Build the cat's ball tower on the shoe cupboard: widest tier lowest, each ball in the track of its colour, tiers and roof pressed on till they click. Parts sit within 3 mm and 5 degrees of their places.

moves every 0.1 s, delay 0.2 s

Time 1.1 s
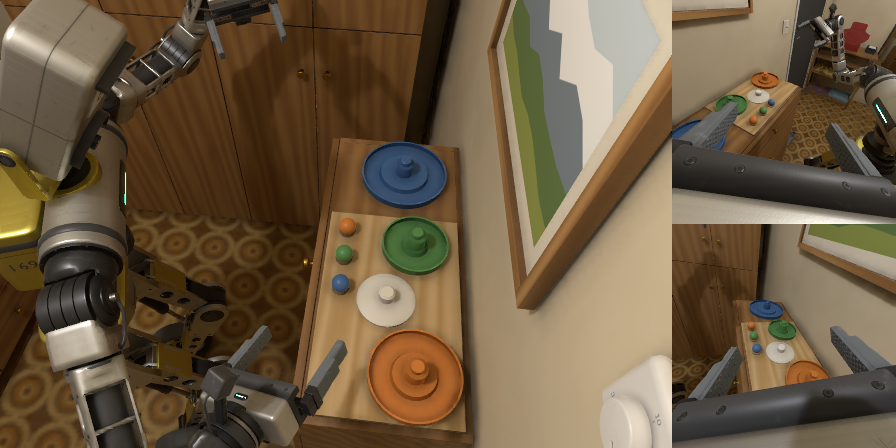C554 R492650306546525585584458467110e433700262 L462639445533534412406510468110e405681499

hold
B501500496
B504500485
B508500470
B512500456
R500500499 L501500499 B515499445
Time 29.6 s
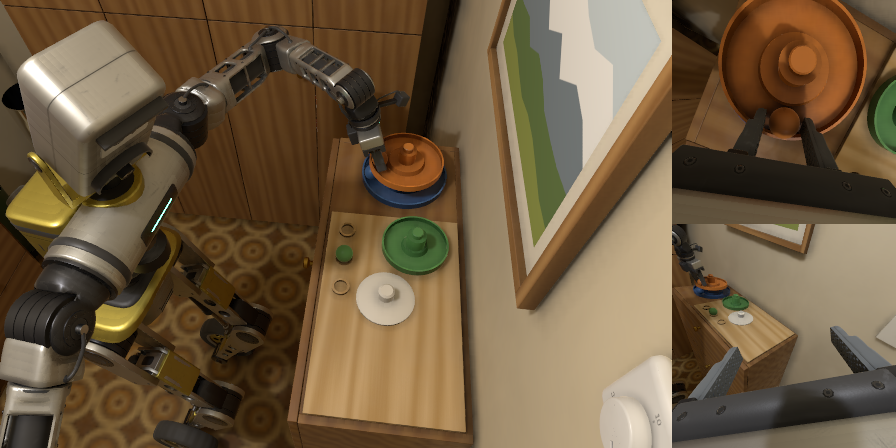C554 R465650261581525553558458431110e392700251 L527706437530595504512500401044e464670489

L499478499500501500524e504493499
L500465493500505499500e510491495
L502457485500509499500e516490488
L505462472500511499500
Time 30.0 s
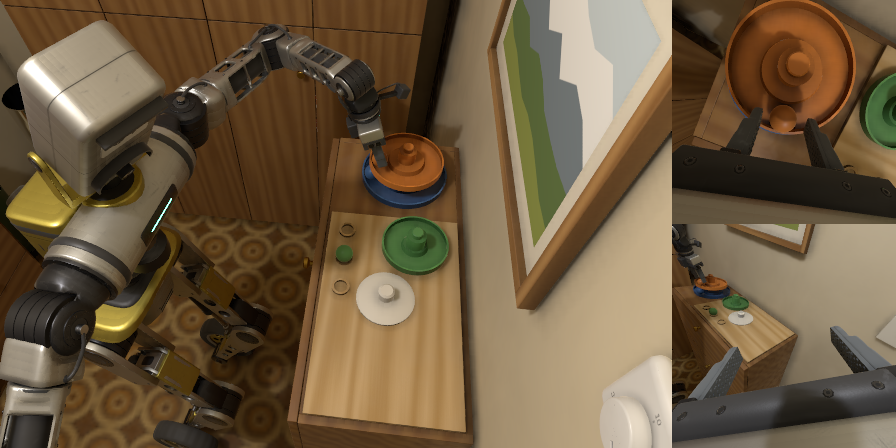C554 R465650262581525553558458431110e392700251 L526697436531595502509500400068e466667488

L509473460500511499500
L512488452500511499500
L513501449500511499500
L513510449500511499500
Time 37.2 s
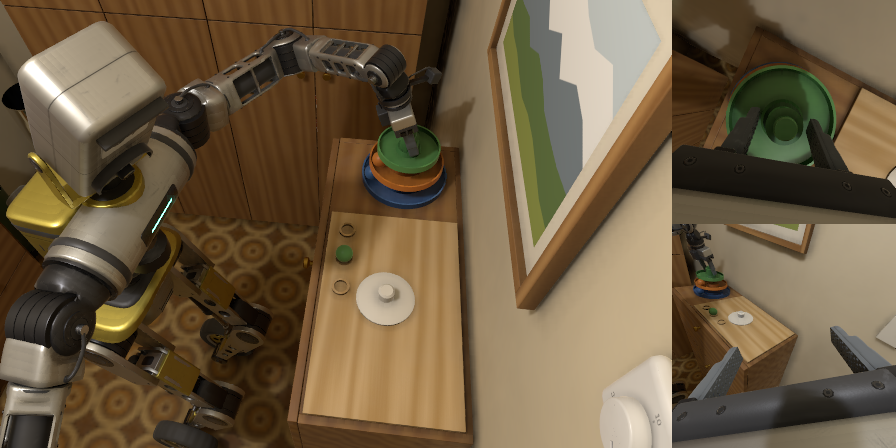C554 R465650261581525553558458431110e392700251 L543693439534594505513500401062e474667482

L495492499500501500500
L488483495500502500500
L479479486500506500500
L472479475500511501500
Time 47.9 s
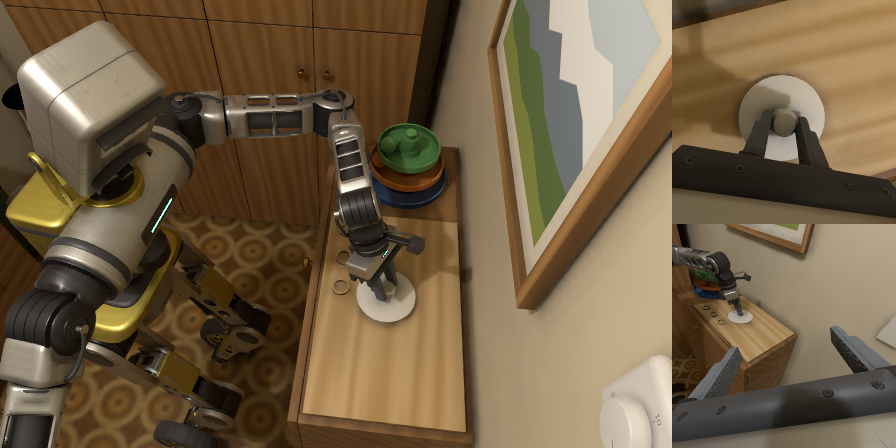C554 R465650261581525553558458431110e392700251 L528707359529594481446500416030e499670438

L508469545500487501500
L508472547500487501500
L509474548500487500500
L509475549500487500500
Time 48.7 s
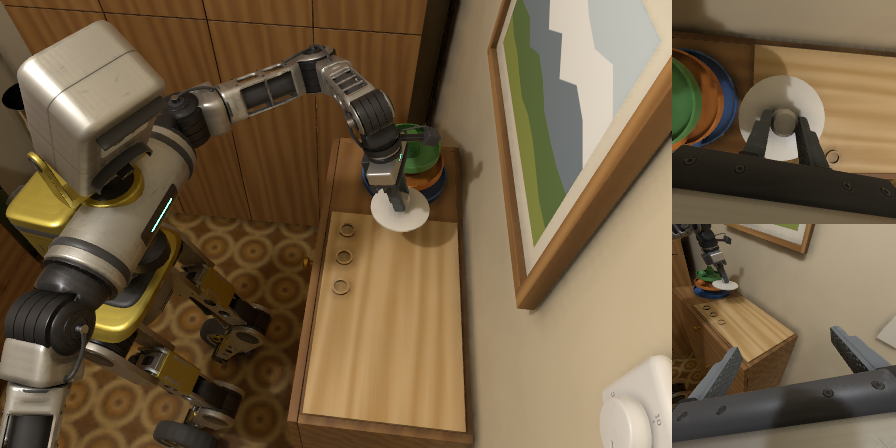C554 R465650261581525553558458431110e392700251 L535685398534594493479500402030e490660463

L509481551500487500500
L509483551500487500500
L509486552500487500500
L508490550501488500500
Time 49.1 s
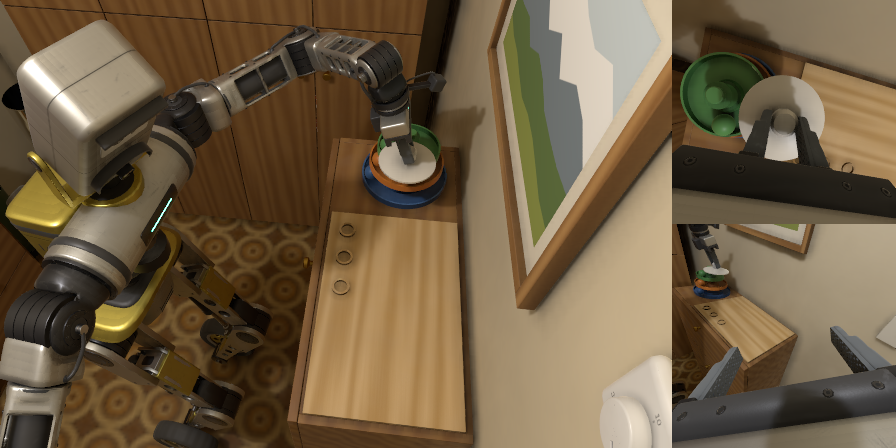C554 R465650261581525553558458431110e392700251 L539676420534594499499499400030e482658473

L507500540501492500500
L505508526500496500500
L502510513
L501507504
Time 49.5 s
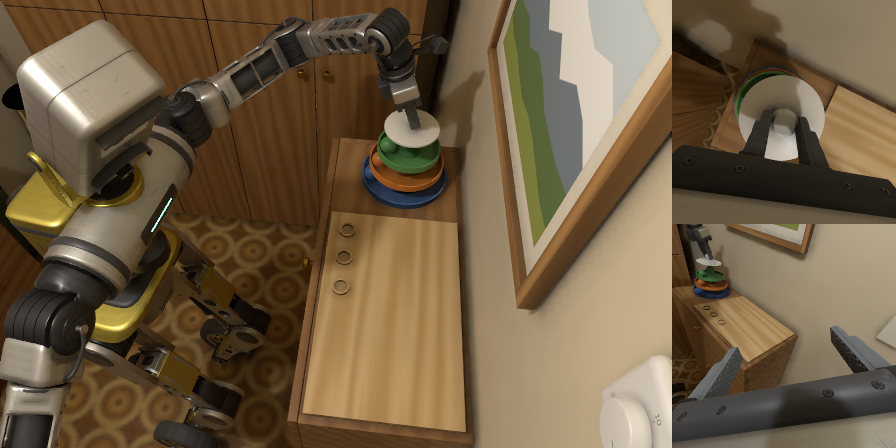C554 R465650261581525553558458431110e392700251 L542675438534594503512499401030e477659479

hold
hold
hold
L500503499
L500506499
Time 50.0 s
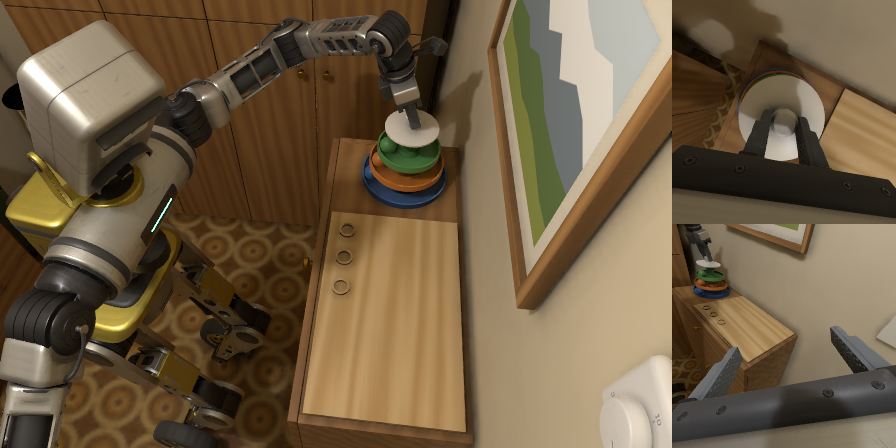C554 R465650261581525553558458431110e392700251 L542677439534594504512500401030e476660479

L500507499
L500507500
L500508500
L500509500
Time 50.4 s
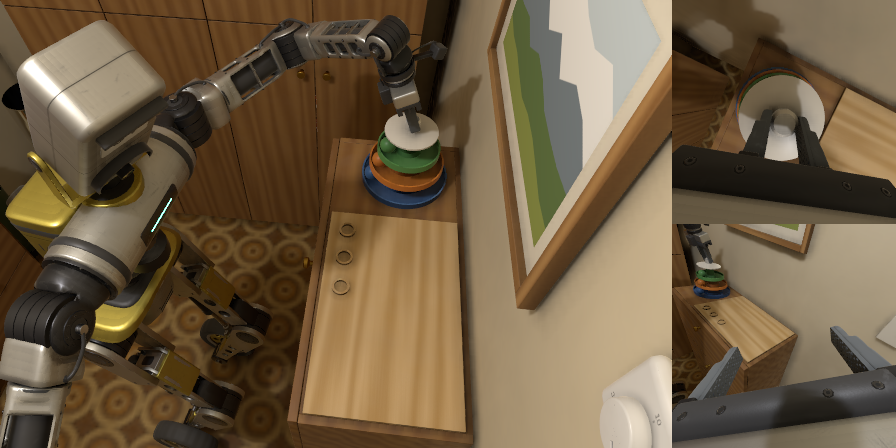C554 R465650261581525553558458431110e392700251 L542680439534594504512500401030e476661480

L500511500
L500512500
L500514500
L500517500
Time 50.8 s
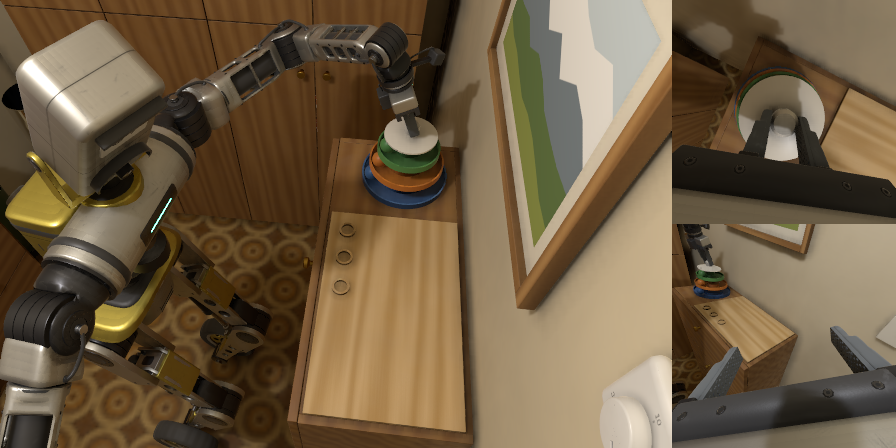C554 R465650261581525553558458431110e392700251 L542683439535593504512500401030e475662481

L500517500
L500516500
L500512500
L500507500
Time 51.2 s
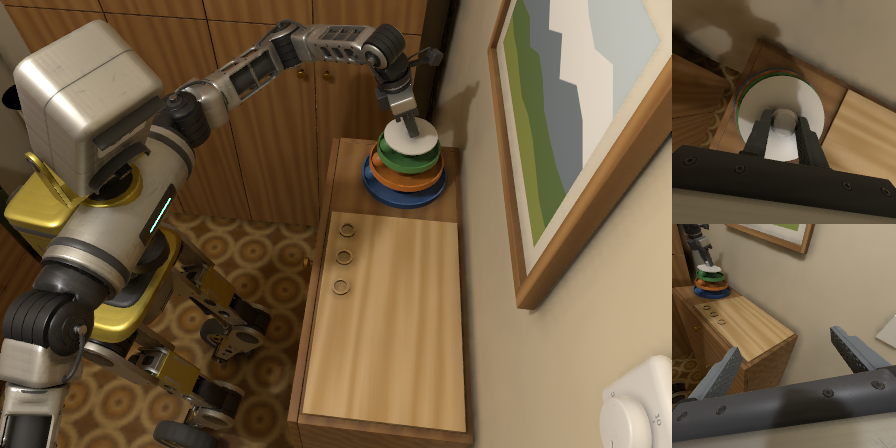C554 R465650261581525553558458431110e392700251 L542683439537593504512499401030e474662481

L500503500
L500499500
hold
hold
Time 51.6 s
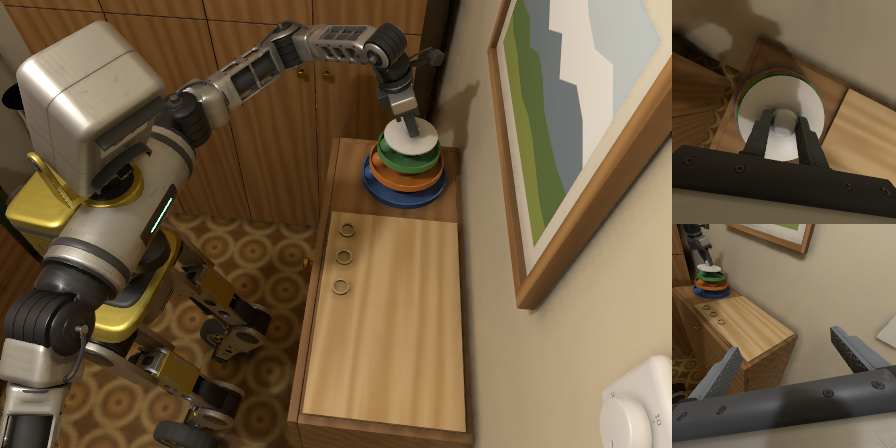C554 R465650261581525553558458431110e392700251 L542683439535594504512499401030e475662481

L499499500
hold
L499499500500499500524
hold
L500499500500500501500
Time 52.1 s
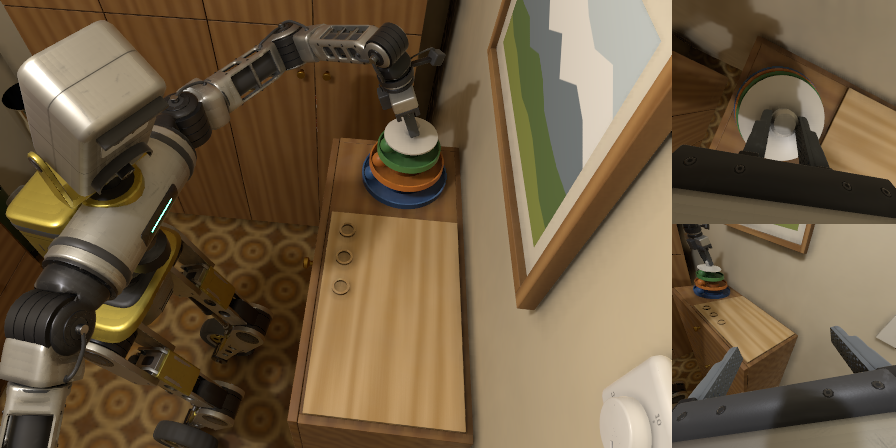C554 R465650261581525553558458431110e392700251 L542683439535594504512499401042e475662481

hold
L499499499
L495489499
L489478496500502499500
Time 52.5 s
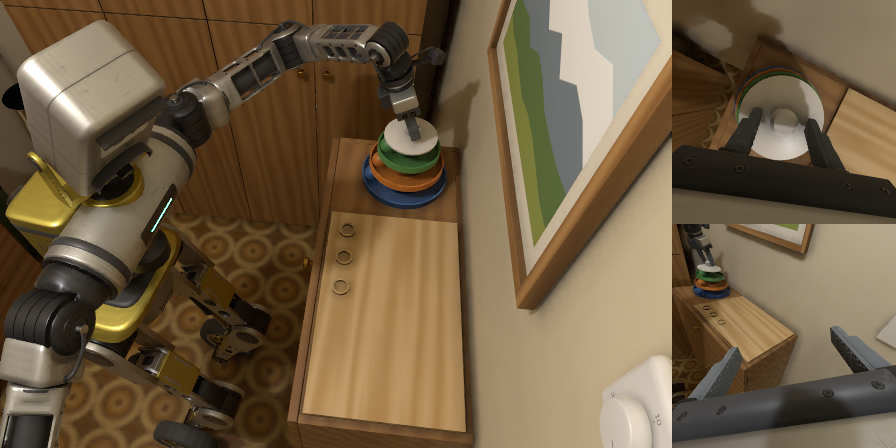C554 R465650261581525553558458431110e392700251 L542682439534594504512499401054e475662480

L479474485501504496500
L470475475501505495500
L465483468500505495500e499490499
L465491464500506495500
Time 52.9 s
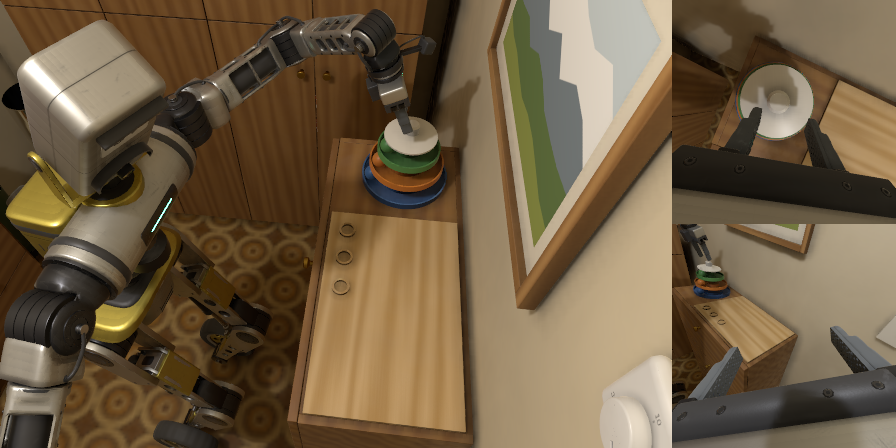C554 R465650261581525553558458431110e392700251 L533672433539592503507500400054e475659480

L467497464500506495500e502490496
L471500467500505496500e504488493
L478501476500503498500
L486501485500502499500
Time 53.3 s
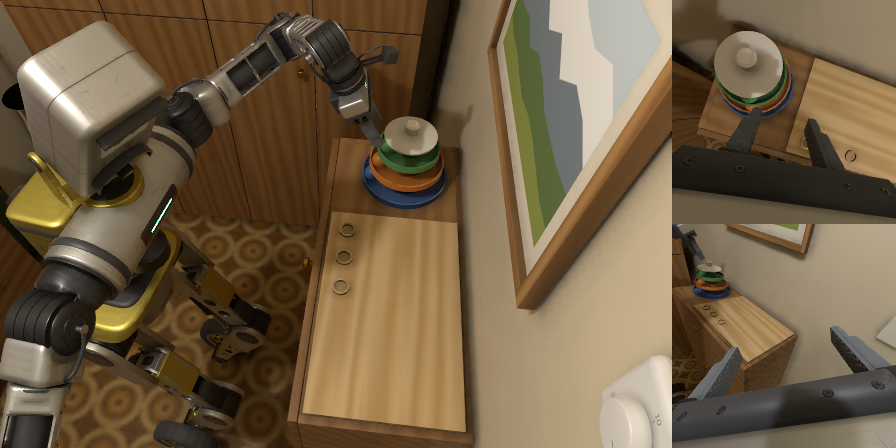C554 R465650261581525553558458431110e392700251 L519669417546589500499500400054e476654479

L494501493
hold
hold
hold
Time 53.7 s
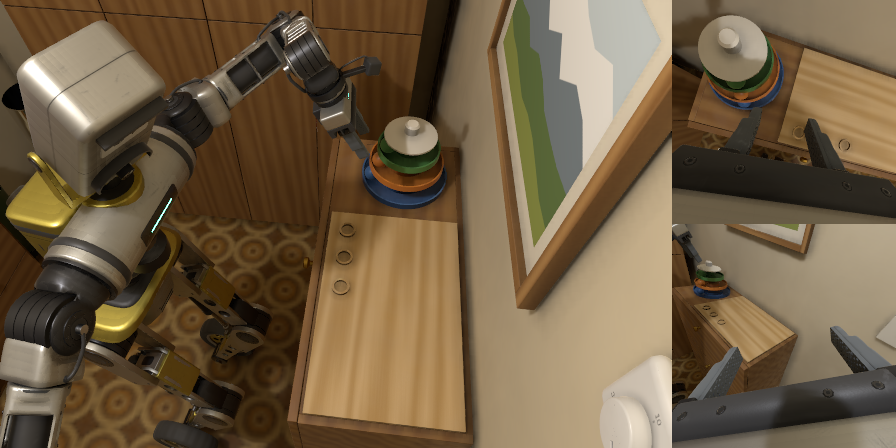C554 R465650261581525553558458431110e392700251 L515670413547588499497500400054e477653477

hold
L500500500
hold
hold
